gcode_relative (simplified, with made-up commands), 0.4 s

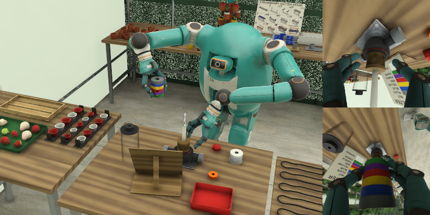R 567 -81 280, 7 46 -88, -99 14 0, 46, tips 0 -32 145, 12 32 147, -12 32 147. L 556 108 98, 49 -32 -81, 54 84 -1, 73, tips 0 46 145, 12 -44 146, -12 -45 146. Base. Camera 1661 782 975, -69 -53 -49, -61 79 1

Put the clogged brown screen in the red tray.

T1 G91 G1 X0.0 Y0.0 Z0.0 A0.0 B0.0 C0.0 S31.6
T2 G91 G1 X24.0 Y-14.7 Z-4.5 A0.0 B0.0 C0.0 S61.7
T2 M100 (thumb) 0.0 -4.2 0.0
T2 M100 (index) 0.0 5.8 0.0
T2 M100 (middle) 0.0 5.9 0.0
